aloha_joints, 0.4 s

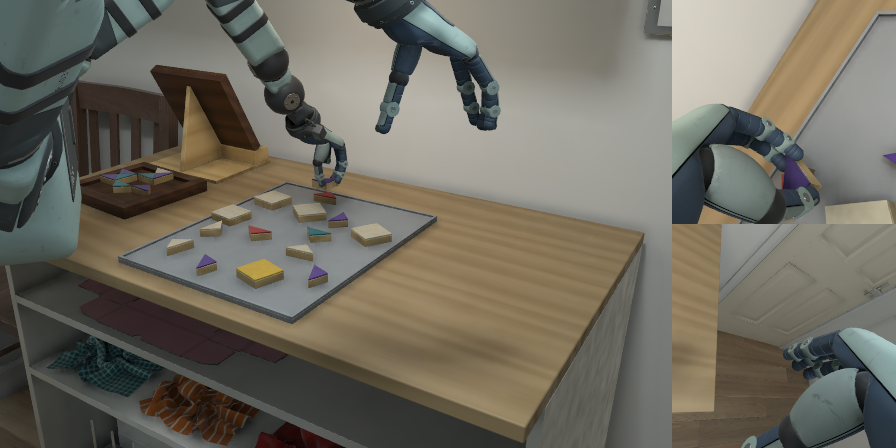R joints 157 46 55 109 72 -16 -31, 481 -252 336, 0 0 -100, 100 0 0, 81, tips 13 -10 103, 18 89 104, 3 90 105, -11 90 102. L joints 130 -1 -20 103 -4 7 22, 558 351 74, 0 0 -100, -88 -48 0, 23, tips 13 -21 104, 20 -55 105, 5 -57 105, -8 -35 51. Torso joints 685. Base. Camera 196 -854 499, 28 88 -38, 95 -30 0
[2.268, -0.018, -0.354, 1.802, -0.062, 0.125, 0.383, 0.28, 0.013, -0.021, 0.104, 0.020, -0.055, 0.105, 0.005, -0.057, 0.105, -0.008, -0.035, 0.051, 2.747, 0.805, 0.960, 1.895, 1.256, -0.274, -0.548, 1.00, 0.013, -0.010, 0.103, 0.018, 0.089, 0.104, 0.003, 0.090, 0.105, -0.011, 0.090, 0.102, 0.685, 0.000, 0.000, 0.000]

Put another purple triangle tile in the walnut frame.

[2.413, 0.244, -0.637, 2.067, -0.449, 0.283, -0.278, 0.10, 0.013, -0.026, 0.103, 0.020, -0.054, 0.105, 0.005, -0.053, 0.104, -0.008, -0.035, 0.051, 2.747, 0.805, 0.960, 1.895, 1.256, -0.273, -0.548, 1.00, 0.013, -0.010, 0.103, 0.018, 0.089, 0.104, 0.003, 0.090, 0.105, -0.011, 0.090, 0.102, 0.686, 0.000, 0.000, 0.000]
